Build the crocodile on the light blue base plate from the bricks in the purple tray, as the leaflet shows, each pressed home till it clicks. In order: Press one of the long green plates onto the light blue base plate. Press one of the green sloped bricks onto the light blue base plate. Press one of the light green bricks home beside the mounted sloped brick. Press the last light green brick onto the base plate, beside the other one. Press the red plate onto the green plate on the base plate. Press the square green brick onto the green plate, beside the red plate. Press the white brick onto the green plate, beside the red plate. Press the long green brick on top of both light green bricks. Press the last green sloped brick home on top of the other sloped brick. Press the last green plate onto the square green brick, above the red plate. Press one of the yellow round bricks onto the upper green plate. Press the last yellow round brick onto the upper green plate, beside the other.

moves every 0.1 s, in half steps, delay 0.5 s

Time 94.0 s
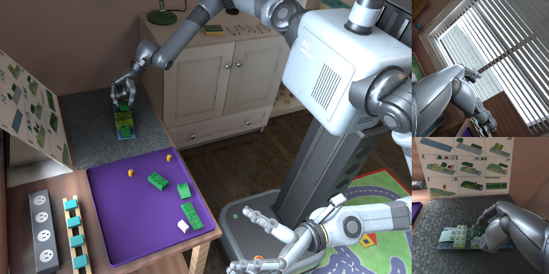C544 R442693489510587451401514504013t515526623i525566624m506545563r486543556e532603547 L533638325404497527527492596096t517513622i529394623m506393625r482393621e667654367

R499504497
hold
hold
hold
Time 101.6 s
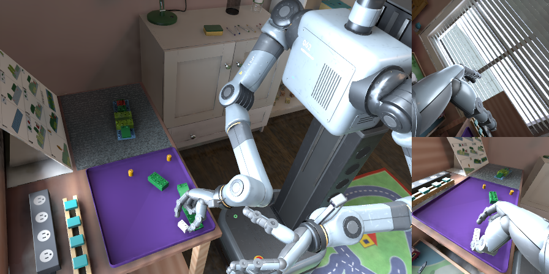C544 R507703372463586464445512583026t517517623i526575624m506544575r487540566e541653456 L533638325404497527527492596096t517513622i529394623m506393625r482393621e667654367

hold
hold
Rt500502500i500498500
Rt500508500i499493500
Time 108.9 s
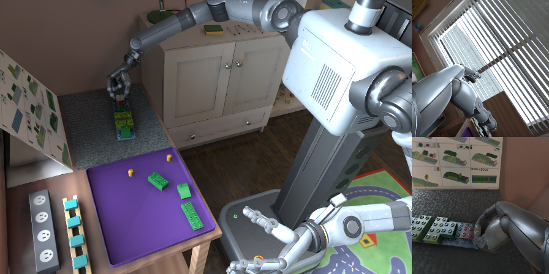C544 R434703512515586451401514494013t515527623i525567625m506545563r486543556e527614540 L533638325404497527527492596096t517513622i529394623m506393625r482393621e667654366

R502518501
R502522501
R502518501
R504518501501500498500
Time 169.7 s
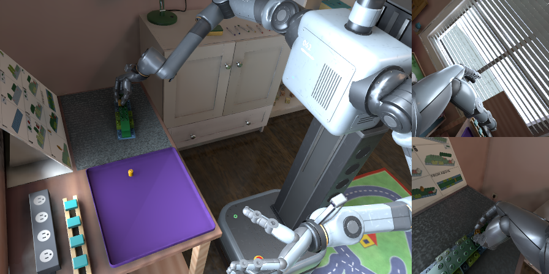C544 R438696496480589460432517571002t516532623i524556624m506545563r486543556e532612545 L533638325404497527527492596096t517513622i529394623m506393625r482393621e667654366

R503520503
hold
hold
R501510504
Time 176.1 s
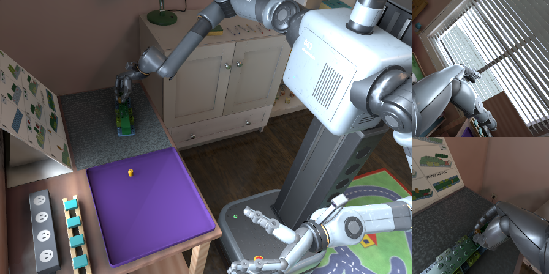C544 R438697500479589459432516571002t516532623i524556624m506545563r486543556e533611546 L534638325404497527527492596096t517513622i529394623m506393625r482393621e667654367

R499502504
R498502506
R500502506
R500504506
R499506504
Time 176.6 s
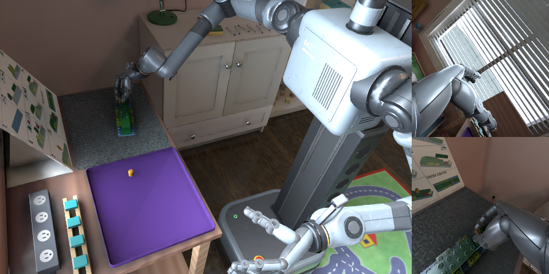C544 R438697500479589460432516571002t516533623i524557624m506545563r486543556e534611546 L534638325404497527527492596096t517513622i529394623m506393625r482393621e667654367

R499508502
R502512501
R502516501
R502518501
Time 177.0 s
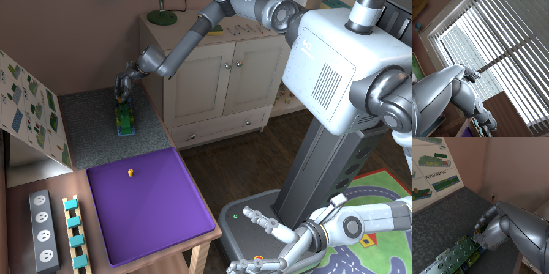C544 R438696501479589460432516571002t517533623i524557624m506545563r486543556e534611547 L533638325404497527527492596096t517513622i529394623m506393625r482393621e667654367

R502520501
hold
hold
R502510501
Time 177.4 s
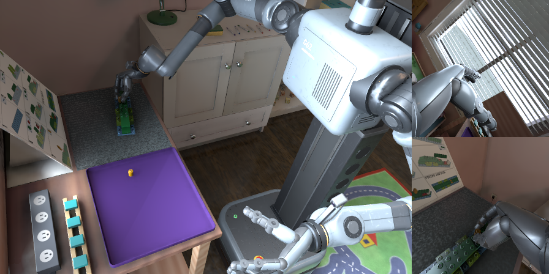C544 R438697501479589460432516571002t517533623i524557624m506545563r486543556e534611547 L534638325404497527527492596096t517513622i529394623m506393625r482393621e667654367

R502502501500502500500
R500496500
R500492500
R501490498
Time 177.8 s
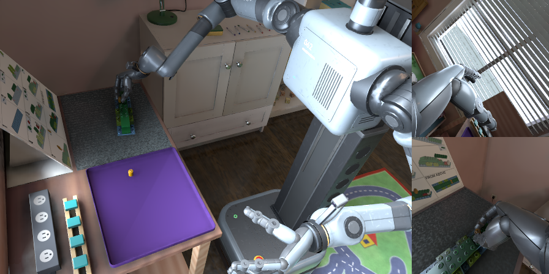C544 R438697501478589460431516571002t517533623i524557624m506545563r486543556e534611546 L534638325404497527527492596096t517513622i529394623m506393625r482393621e667654367

R501490498
R500494500
hold
hold
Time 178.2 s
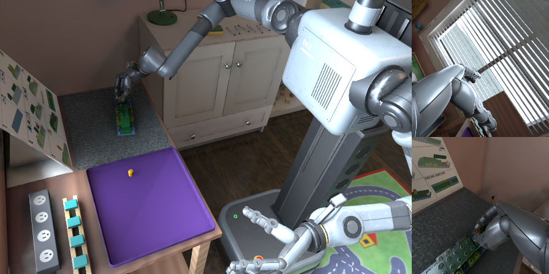C544 R438696501478589460432516572001t516533623i524557624m506545563r486543556e534611547 L533638325404497527527492596096t517513622i529394623m506393625r482393621e667654367

R500494500
R500490500
R502490501
R502492501
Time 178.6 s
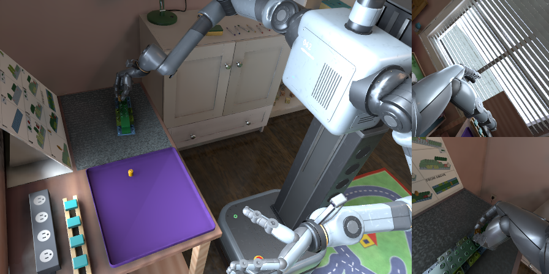C544 R438695501478589460432515572001t516533623i524557624m506545563r486543556e534610547 L533638325404497527527492596096t517513622i529394623m506393625r482393621e667654367

hold
hold
hold
R499510504
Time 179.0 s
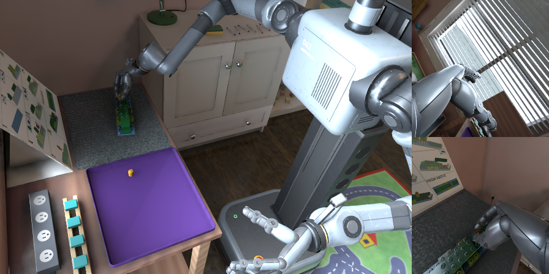C544 R438693501478589460432516572001t516533623i524557624m506545563r486543556e534609547 L533638325404497527527492596096t517513622i529394623m506393625r482393621e667654367

R498520506500498500500
R499518504
R499510502
R500508500e493500496
R501510498
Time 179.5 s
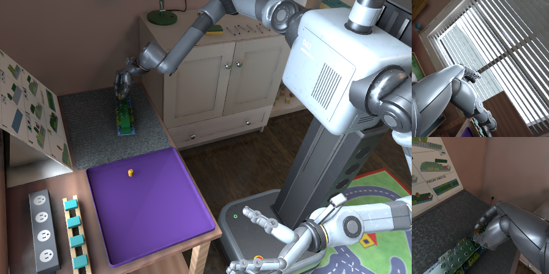C544 R438693501478589460432516572001t516533623i524557624m506545563r486543556e534608548 L533638325404497527527492596096t517513622i529394623m506393625r482393621e667654367

R500508500
R502510501
R502512501501500498500
R503514499
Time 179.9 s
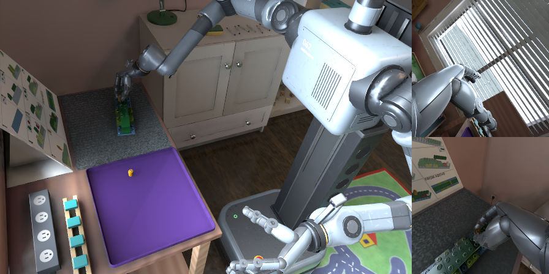C544 R438696502478589460432516571001t516533623i524557624m506545563r486543556e534610547 L533638325404497527527492596096t517513622i529394623m506393625r482393621e667654367

R503514499
hold
hold
R502508501
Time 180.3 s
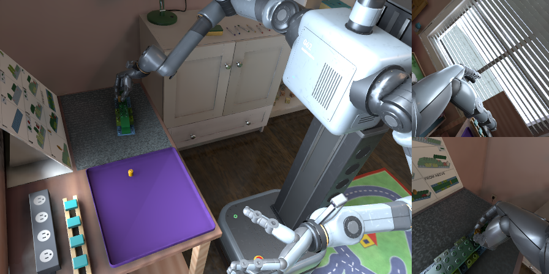C544 R437697502478589459431515571001t517533623i524557624m506545563r486543556e534610547 L534638325404497527527492596096t517513622i529394623m506393625r482393621e667654367

R502502501
R501502498
R501502498501500498500
R501504498
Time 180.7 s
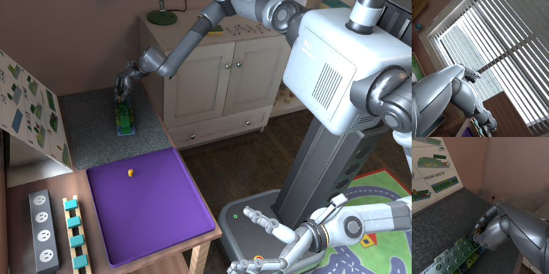C544 R437697502478589460431515571001t517533623i524557624m506545563r486543556e534610547 L534638325404497527527492596096t517513622i529394623m506393625r482393621e666654367

R501508498501500498500
R503512499
R503518499
R503522499
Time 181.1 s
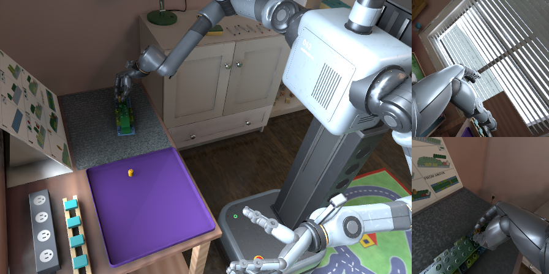C544 R437696502478589460431516571001t517533623i524557625m506545563r486543556e534610547 L533638325404497527527492596096t517513622i529394623m506393625r482393621e667654367

R503524499
R503524499
hold
Rt503529488i498472485
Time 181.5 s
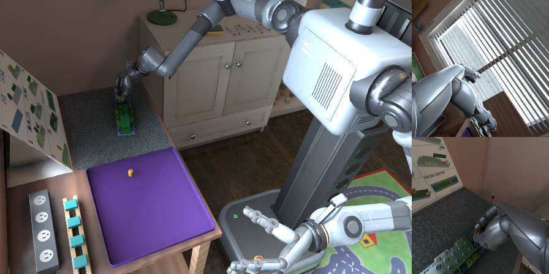C544 R437697502479589460432516571001t517533623i524557624m506545563r486543556e533610546 L534638325404497527527492596096t517513622i529394623m506393625r482393621e666654367

R503524497
hold
R500516500i498481489
R504522501t505516494i499485493r500500501
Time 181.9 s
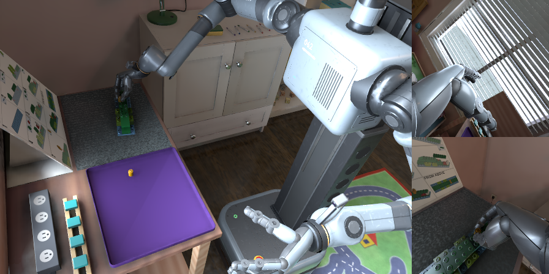C544 R438697502478589460432515571001t517534623i524558625m506545563r486543556e534611546 L534638325404497527528492596096t517513622i529394623m506393625r482393621e666654367

R504524501t502492504i500505504m500499512r500497511
R502526501i500503503
Rt501492503i500500502
R496504501500500500500t501502499i500496498m500501502r500500502
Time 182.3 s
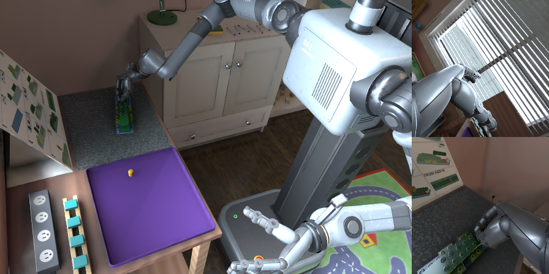C544 R438698501479589460431516571000t515543620i524549621m506545563r486543556e533612546 L534638325404497527527492596096t517513622i529394623m506393625r482393621e667654367

Rm500500498r500500498
hold
Rm500500498
Rr500501499
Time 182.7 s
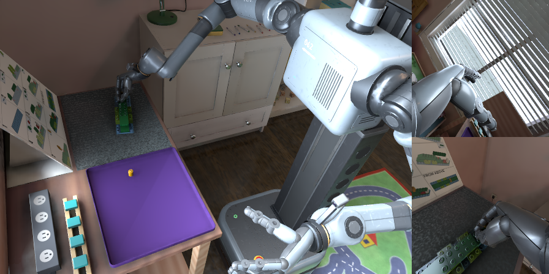C544 R438698502478589460431515571000t517541622i524552624m506543572r487540564e534612546 L534638325404497527528492596096t517513622i529394623m506393625r482393621e667654367

Rm500500499
Rt500501500i500500499
Rt500494501i501507501m500500501r500500501
Rt500488501i501514501m500500503r500499502
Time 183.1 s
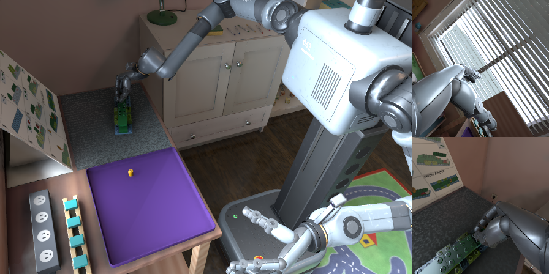C544 R437698501478589459431516571000t517539622i524550623m506544573r487540565e534612546 L533638325404497527527492596096t517513622i529394623m506393625r482393621e667654367

Rt500487501i501514501r500499503
Rt499488501i501510501
Rt499491501i500504501r500500501
R500502500
hold
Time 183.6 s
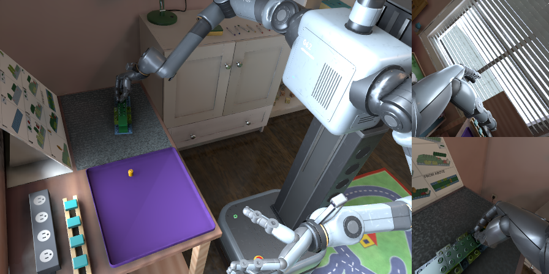C544 R437699502478589460431515571000t517538622i524554624m506544572r487541564e534612546 L533638325404497527527492596096t517513622i529394623m506393625r482393621e667654367

hold
hold
Rt499500500
hold
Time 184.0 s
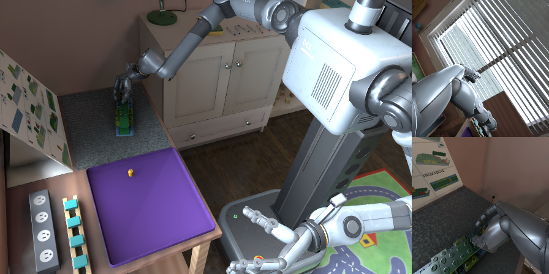C544 R437699502478589460431515571013t517526623i525566625m506544575r487540567e534612546 L533638325404497527527492596096t517513622i529394623m506393625r482393621e667654367

Rt499501500
Rt499502500
hold
R500502500t499502500
R500494500t499503500
R500484500
R498476499t500502500
R500476500t501500500
R500482500
hold
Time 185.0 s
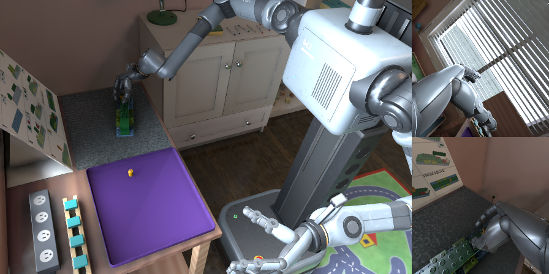C544 R437699502478589460431516571014t517524624i525566625m506544575r487540567e534612546 L533638325404497527527492596096t517513622i529394623m506393625r482393621e667654367

hold
hold
R507498511
R514494521t500498500i500502500
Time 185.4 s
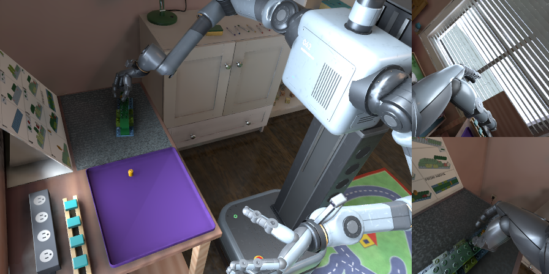C544 R437695502478589460431515571012t516527624i525566625m506544575r487540567e534609547 L533638325404497527527492596096t517513622i529394623m506393625r482393621e667654367

R515494524
R515496520
R509500511
hold
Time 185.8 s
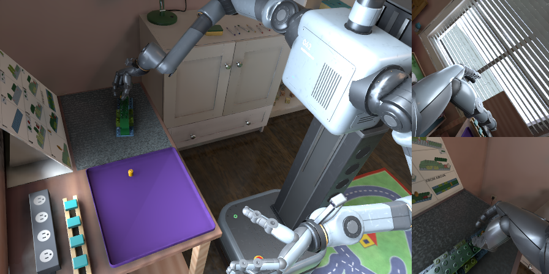C544 R437694502478589460431515571012t517527624i525566625m506544575r487540567e534609547 L533638325404497527527492596096t517513622i529394623m506393625r482393621e667654367

hold
R499496502489504507500t500501500i500499500
R501494504479508514500
R503494503475508517500
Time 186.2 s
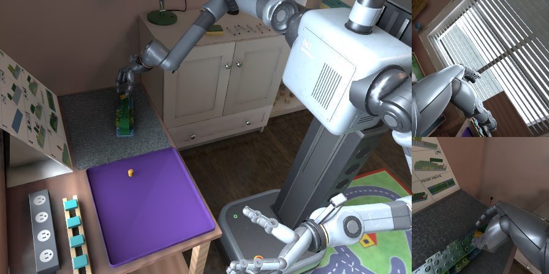C544 R441693507478589460431515571015t517525624i525568625m506544575r487540567e537605550 L533638325404497527527492596096t517513622i529394623m506393625r482393621e667654367

R501492503475508519500
R500492500475508519500e535524516
R500492500475508517500e539540515
R499500502480506515500e535546509
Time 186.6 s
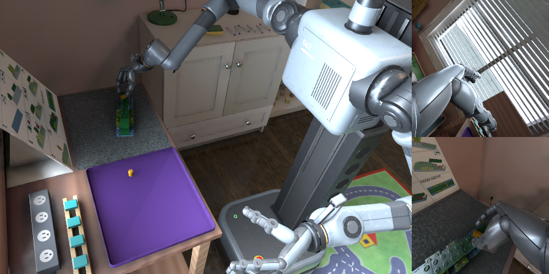C544 R440693507476587457432516571015t517525624i525568625m506544575r487540567e538605550 L533638325404497527527492596096t517513622i529394623m506393625r482393621e667654367

R499508504486504510500
R497508501e517534499
R498506499
R500502500
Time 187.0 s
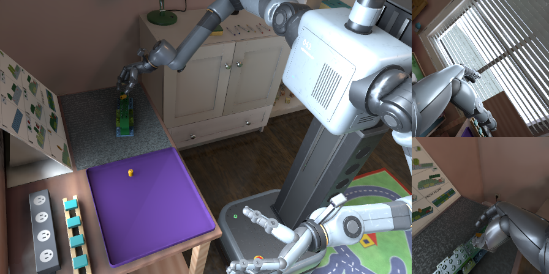C544 R440690507462574444434521572014t517525624i525567625m506544575r487540567e543607554 L533638325404497527527492596096t517513622i529394623m506393625r482393621e667654367

hold
hold
hold
R502510501
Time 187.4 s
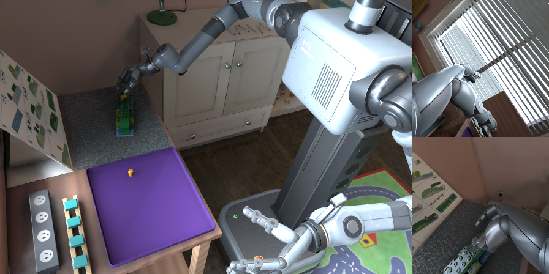C544 R440691507456564438435524572014t517525624i525567625m506544575r487540567e549616555 L533638325404497527527492596096t517513622i529394623m506393625r482393621e666654367

R503520499503500499500e506526496
R503528499e511538493
R502530501502500501500e511540491
R500524500e511536491
R500516500e509526492
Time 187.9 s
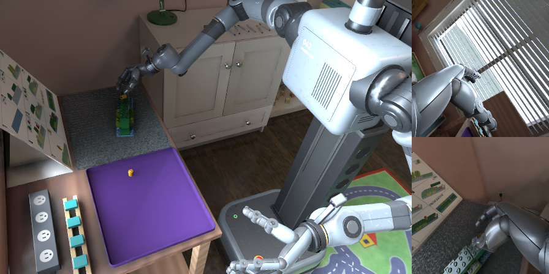C544 R440691507455564438435524572014t517525624i525567625m506544575r487540567e550617555 L533638325404497527527492596096t517513622i529394623m506393625r482393621e666654367

R500506500e506514496
hold
hold
R500500500
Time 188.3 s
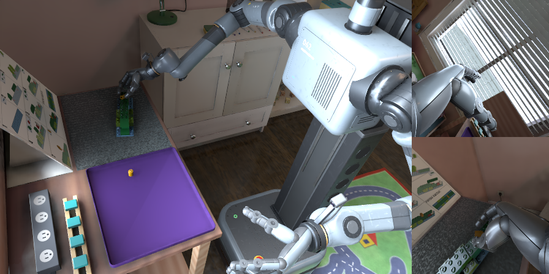C544 R440697507456565439435523572014t517525624i525567625m506544575r487540567e551623553 L533638325404497527527492596096t517513622i529394623m506393625r482393621e667654367

Rt500503500i500496500
Rt500505500i499494500
Rt500505500i499493500
Rt500505500i499493500
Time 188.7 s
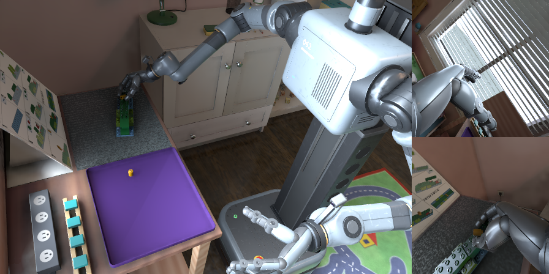C544 R440699507456565439435523572014t517525624i525567625m506544575r487540567e553627552 L533638325404497527527492596096t517513622i529394623m506393625r482393621e666654367

Rt500505500i499493500
Rt500503500
Rt501511496i499488495m500500499r500500499
Rt503522491i498478488m500500497r500500497
Rt505531486i498471483
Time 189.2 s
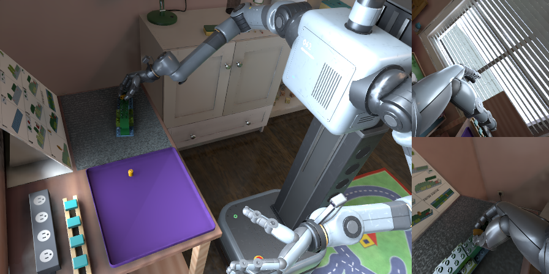C544 R440699507456565439435523572005t517531624i525560626m506544575r487540567e553627552 L533638325404497527527492596096t517513622i529394623m506393625r482393621e666654367

Rm500500497r500500497
Ri498473485m500500497r500500497
Rm500500497r500500497
Rm500500497r500500497
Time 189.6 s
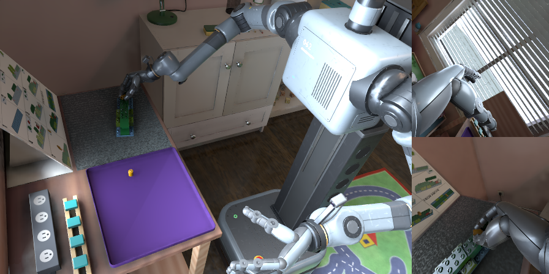C544 R440699507456565439435523572002t515532623i524557625m506544574r487540566e553627552 L533638325404497527527492596096t517513622i529394623m506393625r482393621e666654367

R500500500
R500484500t510529488i498472485m500500497r500500497e503492505
R501468498503498499500e503482509
R505462485508492494500e490460511
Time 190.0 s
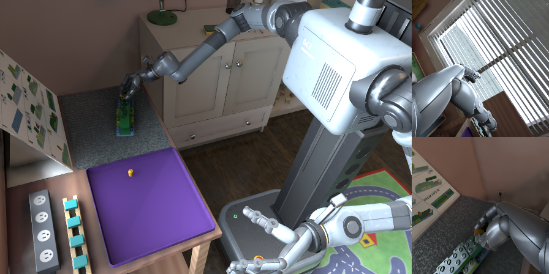C544 R440699507456565439435523572000t512534622i524556624m506544570r487540562e553627552 L533638325404497527527492596096t517513622i529394623m506393625r482393621e667654367

R511466468514484490500t512529488m500500497r500501499
R515476454521478488500
R519484447524476485500
R522488446526476485500m500501499r500501499
R523490444525476487500
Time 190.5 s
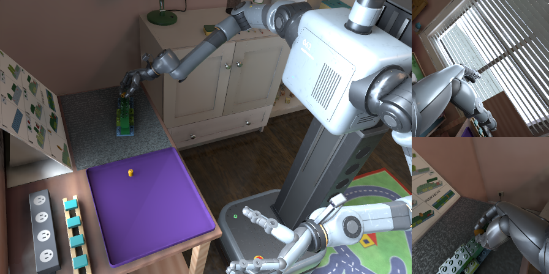C544 R440695507457567439434523572000t512534622i524556624m506544566r487540558e552623554 L533638325404497527527492596096t517513622i529394623m506393625r482393621e667654367

R523494444525476489500
R521494444527476490500
R521496442527476490500
R521498442526476492500
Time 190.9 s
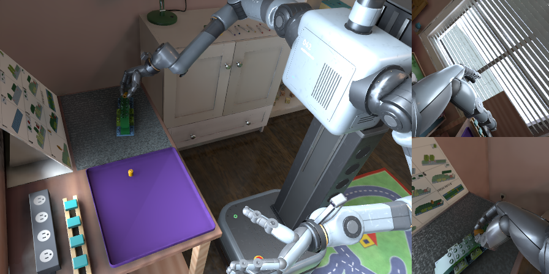C544 R445690497473579445425518564000t513534623i524556625m506544564r487541558e545613553 L533638325404497527527492596096t517513622i529394623m506393625r482393621e667654367

R523498442527474494500e468512475
R523498442527476494500t512529487i498471484r500501500e467514472
R522500440528476497500e466522468
R524502440528476499500
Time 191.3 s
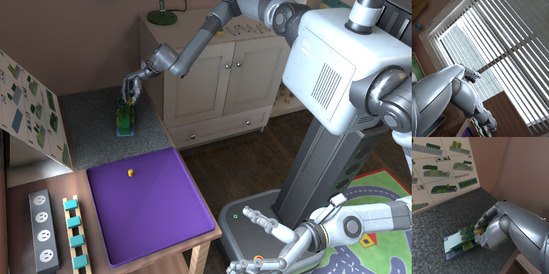C544 R450689486487589457417513554000t513534623i524556625m506545563r487542557e540612551 L533638325404497527527492596096t517513622i529394623m506393625r482393621e666654367

R524502440528476499500
R523504442528476499500
R523506442527476501500
R525506443527476502500
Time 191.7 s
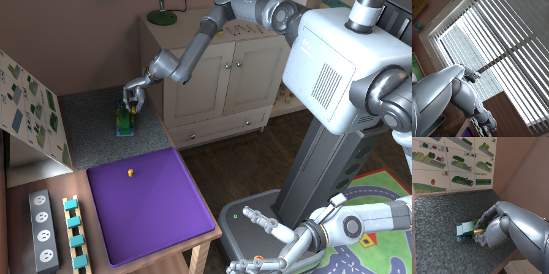C544 R455689474497597475409508540000t514534623i524556625m506545563r487542557e534615545 L533638325404497527527492596096t517513622i529394623m506393625r482393621e666654367

R525506443526476504500
R526506441528476505500e471518448
R526508441527476507500
R525510443525476506500
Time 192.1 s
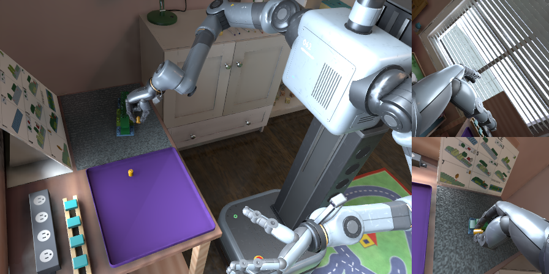C544 R461690462501600497403502523001t516533623i524557625m506545563r486543557e527621537 L533638325404497527527492596096t517513622i529394623m506393625r482393621e666654367

R527512444525476508500
R527512444526476511500
R526516445526476511500
R526518445525476513500e484512440
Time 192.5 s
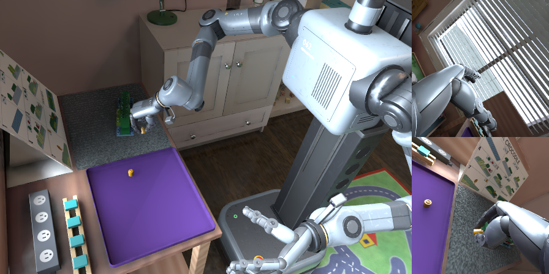C544 R466691450496598517400495505001t516533623i524557625m506545563r486543557e521627526 L533638325404497527527492596096t517513622i529394623m506393625r482393621e666654367

R526520445523476514500
R525524449523476514500
R522526459523476514500
R518526470520478515500
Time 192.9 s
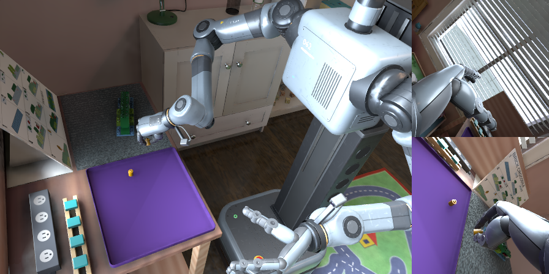C544 R472693438485593535402490485001t516533623i524557625m506545563r486543557e517631514 L533638325404497527527492596096t517513622i529394623m506393625r482393621e666654367

R511530485513484511500
R504530495507492504500
R501520498
R500510500
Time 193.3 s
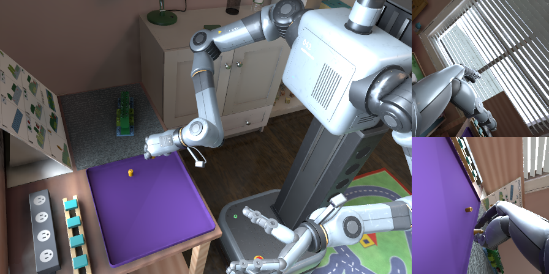C544 R478698426466581548409484463001t516533623i524557625m506545563r486543557e515636498 L533638325404497527527492596096t517513622i529394623m506393625r482393621e667654367

hold
hold
hold
R500502500
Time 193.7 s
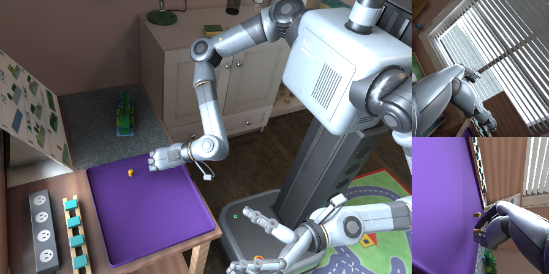C544 R480703423456574551414482452001t516533623i524557625m506545563r486543557e516638494 L533638325404497527527492596096t517513622i529394623m506393625r482393621e667654367

R500506500
R500510500
R500512500
R500512500e499498496
R500512500
